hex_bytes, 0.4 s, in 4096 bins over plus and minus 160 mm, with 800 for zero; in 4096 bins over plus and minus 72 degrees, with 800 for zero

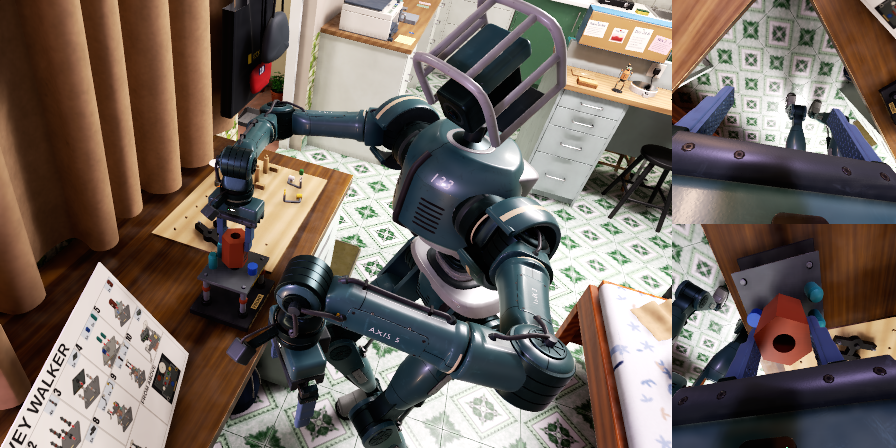R -120 737 827, 0 100 0, -96 0 29, 51. L 25 638 414, 0 100 0, -37 0 93, 110. Base. Camera 930, 9 62 78, 99 -15 0

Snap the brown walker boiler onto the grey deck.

7F48018118008008009FD800800800800800800000800800800
